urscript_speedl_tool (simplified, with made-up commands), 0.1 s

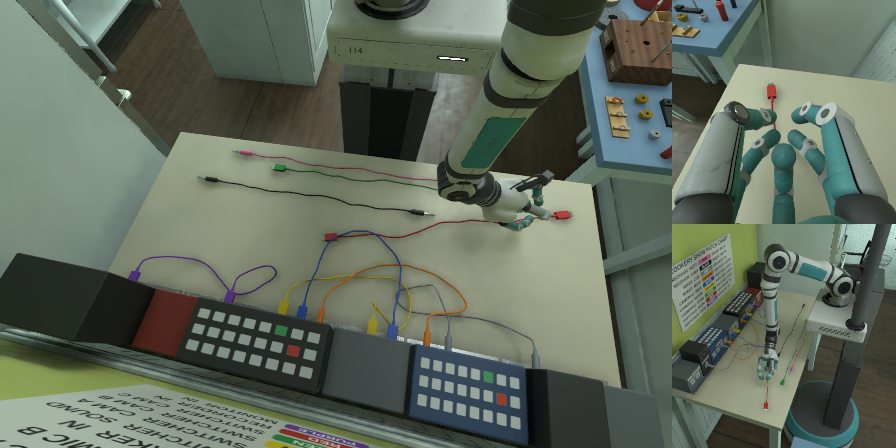R 405 660 314, 82 58 -3, -49 66 -57, 25, tips 0 -28 146, 27 -9 147, 7 10 146, 12 -17 93, -12 -4 147. Base. Camera 735, -6 91 41, 100 7 0

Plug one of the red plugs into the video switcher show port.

speedl(in_tool([-0.021, -0.011, 0.132, 0.08, -0.11, -0.10]), a=5)
rq_move(215)
set_thumb([0.000, 0.000, 0.000])
set_index([0.000, 0.000, 0.000])
set_middle([0.000, 0.000, 0.000])
set_ring([0.000, 0.000, 0.000])
set_little([0.000, 0.000, 0.000])
set_base([0.000, 0.000, 0.00])
